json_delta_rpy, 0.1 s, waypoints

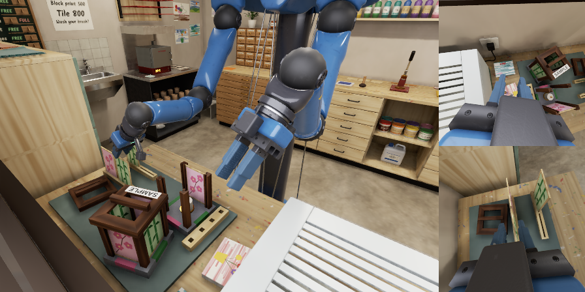R 636 -270 175, 3 -64 -76, -100 1 -5, 28. L 702 244 339, 60 -23 -76, -36 -93 1, 28. Base. Camera 979 434 590, -69 -53 -49, -61 79 0

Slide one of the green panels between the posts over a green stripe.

{"right": {"position": {"x": -0.6, "y": -4.4, "z": -12.4}}, "left": {"position": {"x": -0.4, "y": -0.6, "z": -0.3}, "rotation": {"roll": 0.0, "pitch": -0.2, "yaw": -0.8}}, "base": {"forward": -0.5, "left": 0.4, "turn_left": 0.0}}
